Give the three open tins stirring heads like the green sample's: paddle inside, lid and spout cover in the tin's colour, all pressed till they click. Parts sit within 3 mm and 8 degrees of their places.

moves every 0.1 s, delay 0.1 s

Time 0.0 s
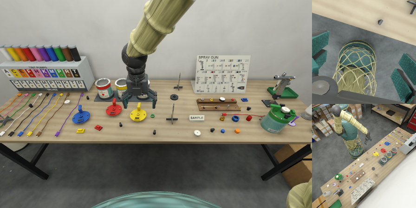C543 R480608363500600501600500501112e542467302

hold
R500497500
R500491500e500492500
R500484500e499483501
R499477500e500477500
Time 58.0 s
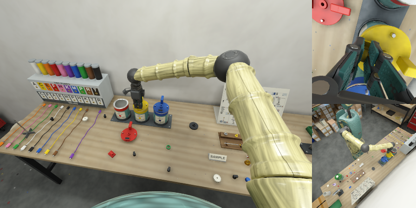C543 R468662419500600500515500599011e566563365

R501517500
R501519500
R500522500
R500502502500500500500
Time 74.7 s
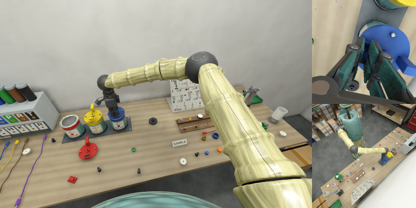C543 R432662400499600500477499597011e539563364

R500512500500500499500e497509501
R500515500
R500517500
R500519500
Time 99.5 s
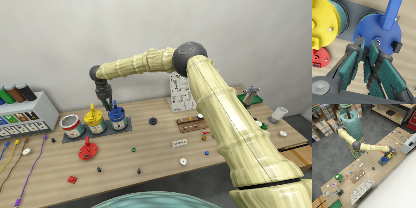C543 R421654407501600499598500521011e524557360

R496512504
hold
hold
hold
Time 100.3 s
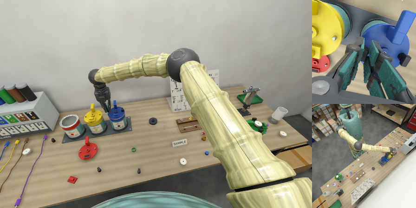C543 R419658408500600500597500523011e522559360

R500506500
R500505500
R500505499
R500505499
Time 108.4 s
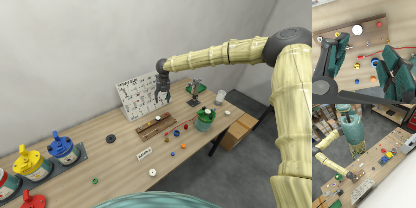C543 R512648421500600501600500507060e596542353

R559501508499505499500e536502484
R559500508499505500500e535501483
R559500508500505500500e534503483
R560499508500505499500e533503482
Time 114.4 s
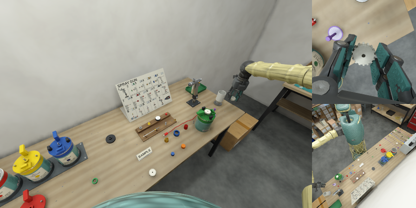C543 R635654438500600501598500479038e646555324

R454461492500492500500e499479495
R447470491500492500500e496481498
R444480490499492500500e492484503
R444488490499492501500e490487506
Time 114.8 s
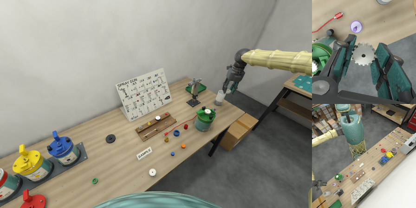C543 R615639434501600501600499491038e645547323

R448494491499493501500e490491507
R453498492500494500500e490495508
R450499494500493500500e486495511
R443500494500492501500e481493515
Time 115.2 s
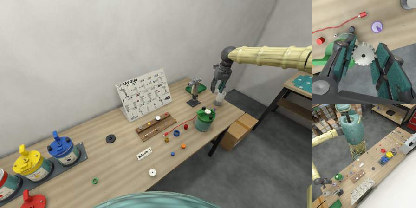C543 R596637431501600500600499500038e641544325

R438499496500492501500e477493518
R437499497500491500500e474495520
R438500499500491500500e471497522
R438500500500492500500e469497522
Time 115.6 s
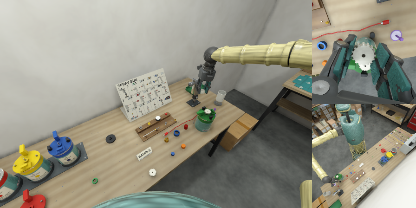C543 R570636429500600500599500513038e632541333

R439500501500492501500e466498523
R438500502500491501500e464498522
R439499504500492500500e462500522
R438499504500492500500e460502522
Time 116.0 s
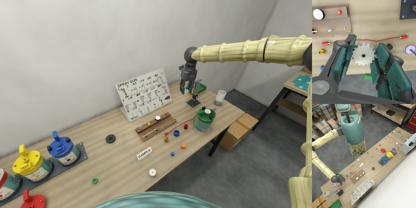C543 R544637430500600500597500525038e617540342

R438500505500492500500e458503521
R439500506500493501500e456504520
R439499507501493501500e455504518
R439500507501493500500e453506517
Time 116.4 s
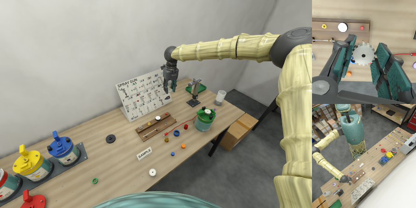C543 R517637432500600499593500536038e598541352

R439500508501493500500e451507516
R440500509500493500500e450509514
R444500508500494500500e453511511
R449500507501495501500e457510509
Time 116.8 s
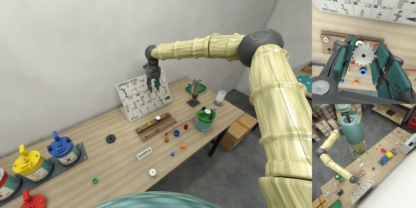C543 R491637436501600499589500546038e576545359

R462500506501497501500e466507506
R474500504501498500500e476505503
R487499502
hold
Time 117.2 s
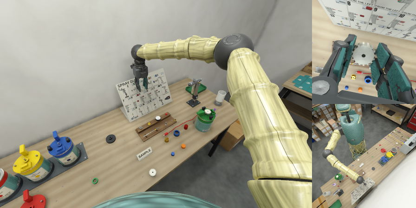C543 R473637438501600500586500551038e561548362

R501499500500500501500
hold
hold
B498500497
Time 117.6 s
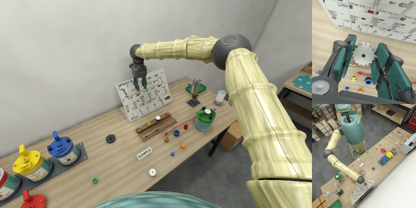C543 R472637438500600500586500551038e560548362

B495500491
B491500482
B487500473
R502499499 B483501465
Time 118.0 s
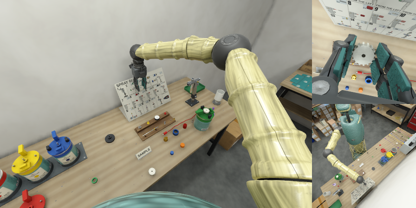C543 R472637438500600500586500551038e562548360

B479501457
R501499499 B475501451
B472502444
R500499499 B468503436
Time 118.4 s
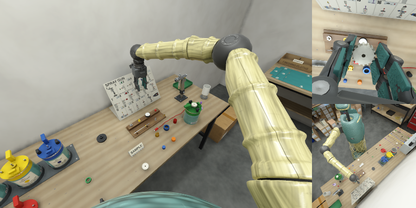C543 R473637438500600500586500551038e560548361

R502498499 B465503431
R502499499 B462504428
B460504424
B458505422
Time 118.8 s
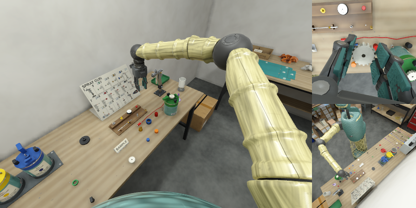C543 R473637438500600500586500551038e560548361

B455505420
B453505419
B452506419
B451506417
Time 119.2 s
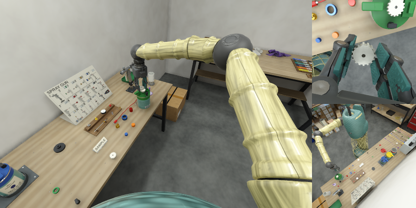C543 R473637438500600500586500551038e560548361

B450506419
B449506419
B449506418
B450505419
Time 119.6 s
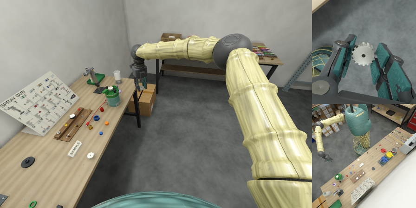C543 R473637438500600500586500551038e561548361

B451505421
B450505419
B452505422
B453505424
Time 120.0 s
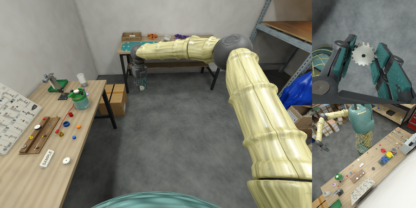C543 R473637438500600500586500551038e561548361

B456505429
B457504432
B460504437
B462504441
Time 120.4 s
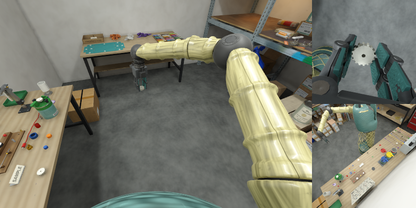C543 R473637438499600500586500551038e561548362

R499499500 B465503447
B468503453
B471502459
B474502465
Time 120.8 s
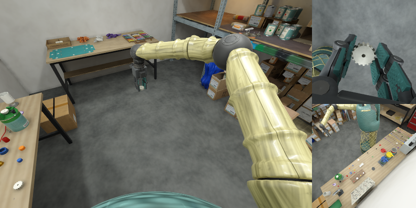C543 R473637438500600500586500551038e560548362

R498500499 B479501472
B482501477
B486501481
R499500501 B489501485
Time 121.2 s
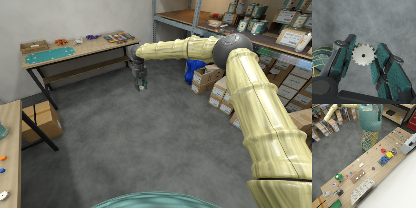C543 R473637438500600500586500551038e561548361

B493501490
R499500500
B500501501
B499501505
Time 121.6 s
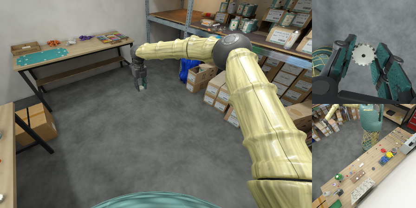C543 R472636439499600501586500551038e560548362

B498501511
B498501519
B497501526
R497501501 B496501533
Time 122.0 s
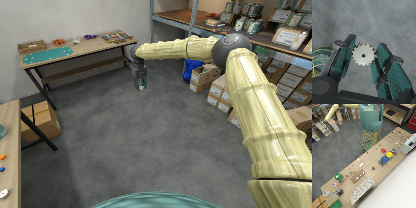C543 R472636438499600500586500551038e560548362

B495501540
R498499499 B494501546
B493501551
B492500556
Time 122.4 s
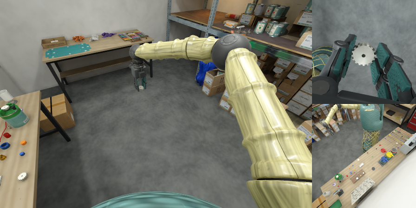C543 R472637438500600500586500551038e557548363

R499500500 B491500562
B491500567
R499499499500499500500 B490500572
B490500575
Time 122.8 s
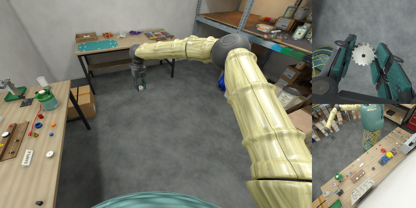C543 R471637438500600500586500551038e559548362

B489500580
R499500499 B488500583
B488500585
R499499499 B488500589
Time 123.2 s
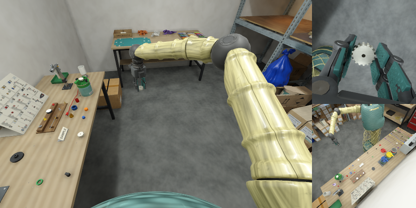C543 R471637438500600500586500552038e559548362

B488500590
B488500590
B488500591
B488500592
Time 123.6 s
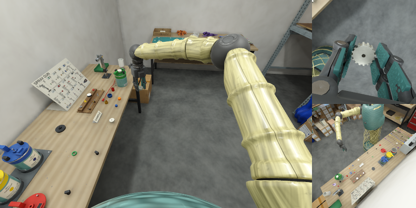C543 R471637438500600500586500552038e559548362

B488500591
B487500591
B488500589
B488500589
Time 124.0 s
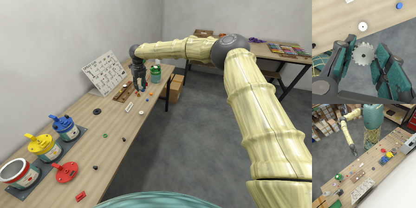C543 R471637438500600500586500552038e559548361

B489500586
B489500583
B489500578
B489500575
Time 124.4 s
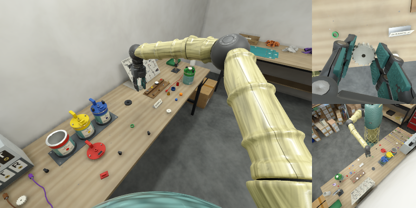C543 R471637438500600500586500552038e559548362

R501499499 B490500571
B491501567
B492501561
B493501556
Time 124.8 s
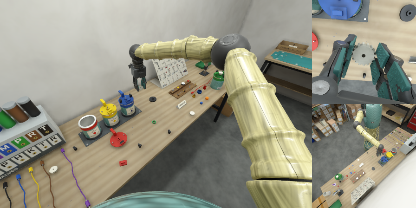C543 R471637438500600500586500552038e559548362

B493501551
R501499500 B493501544
B494501538
B495501532
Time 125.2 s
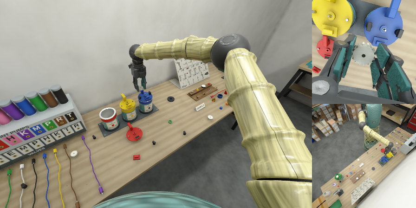C543 R472637438500600500586500552038e560548362

R501500500 B496501525
B497501518
R502500499500501500500 B498501511
hold
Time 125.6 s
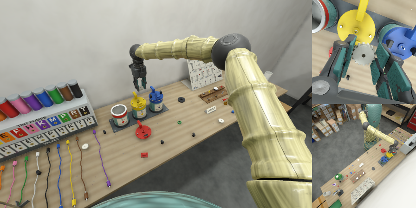C543 R472637438500600500586500552038e560548362

R501499500
hold
hold
hold
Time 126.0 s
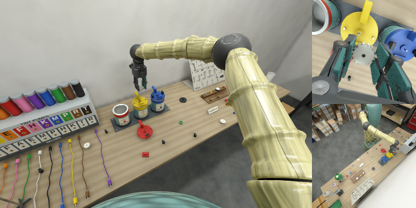C543 R472637438500600500586500551038e560548362

hold
R493508498 B500500500
R487518496500499500500
R486532496500497500500
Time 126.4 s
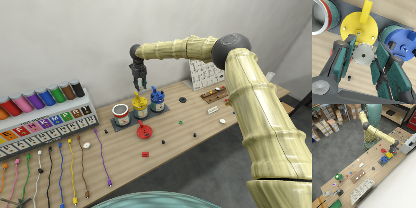C543 R471638438500600500586500551038e559549362

R491540498500497500500e491523505
R497536499500498500500e496523504
R500525500
R500512500
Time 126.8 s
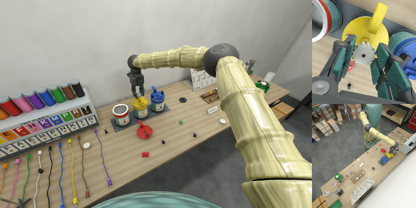C543 R467653437500600500584500554038e555557364

hold
R499499499
hold
hold
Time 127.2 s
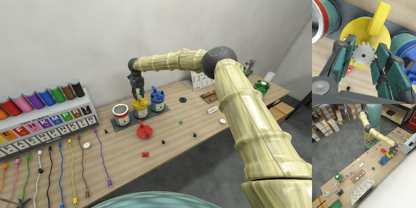C543 R467656437500600500584500554038e555559364

R501500501500499500500
R501501502
R501503501
R501505500
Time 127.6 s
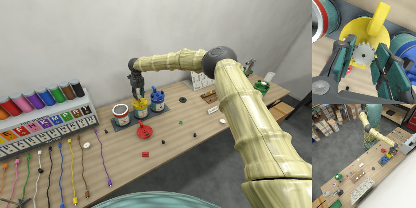C543 R468656438500600500584500555038e554559364

R500505500
R500505500
R500505500
R500505500
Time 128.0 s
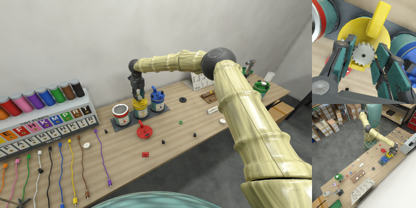C543 R468658438500600500584500555038e554560364

R500505500
R499506500
R499506499
R500506499
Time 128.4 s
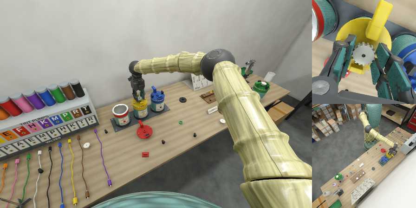C543 R468661438500600500584500555038e554561364

R500505500
R500507500
R500510500e501508501
R500512500
